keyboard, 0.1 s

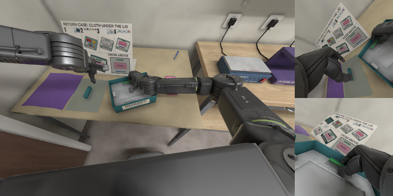R -105 470 427, -44 86 27, -31 -42 85, 2, tips 14 29 104, 13 50 106, 5 37 56, -8 35 50, -18 34 46. L -224 322 319, -18 98 0, 17 3 -99, 27, tips 12 -12 104, 12 -66 105, 5 -36 62, -9 -34 55, -18 -33 50. Base. Camera 1348, 0 84 54, 100 0 0

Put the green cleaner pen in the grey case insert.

R> z3 thumb 0 -1 0 index 0 1 -1 L> x1
